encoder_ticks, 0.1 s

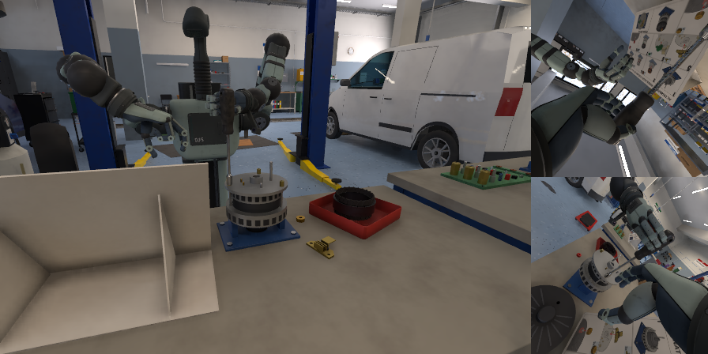R joints 135 35 43 77 8 -62 -83, 551 -140 242, 3 21 -98, 11 97 22, 53, tips 13 7 104, 20 72 105, 6 72 106, -8 34 55. L joints 156 9 19 117 -34 34 -127, 565 -4 328, 99 -10 0, 10 99 -1, 25, tips 13 -19 104, 18 -56 105, 4 -57 105, -11 -58 102. Torso joints 621. Base. Camera 1192 -116 384, -90 30 -33, 31 95 1
3582,2446,2534,2920,2144,1343,1100,53,13,7,104,20,72,105,6,72,106,-8,34,55,3828,2149,2265,3377,1665,2436,598,25,13,-19,104,18,-56,105,4,-57,105,-11,-58,102,621,0,0,2048

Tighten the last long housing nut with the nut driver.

3582,2446,2534,2920,2144,1343,1100,53,13,7,104,20,73,105,5,72,105,-9,34,55,3827,2150,2265,3377,1663,2436,598,10,19,-65,79,17,-29,93,4,-42,99,-10,-49,99,621,0,0,2048
